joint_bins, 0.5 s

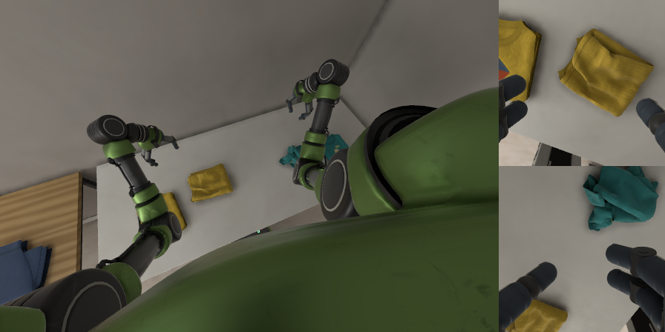R joints 35 22 111 39 -109 136, 517 -432 375, 0 0 -100, -86 -51 1, 40, tips 0 -29 145, 12 28 147, -12 28 147. L joints 2 19 113 40 -110 131, 548 178 349, 0 0 -100, 36 -93 0, 90, tips 0 54 146, 12 -53 147, -12 -53 147. Torso joints 760. Base. Camera 95 -9 963, 39 -17 -90, -39 -92 1

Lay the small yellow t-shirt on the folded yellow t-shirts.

124 128 130 125 128 131 81 128 128 128 128 128 128 128 128 128 132 128 125 131 128 125 182 128 128 128 128 128 128 128 128 128 128 129 133 128
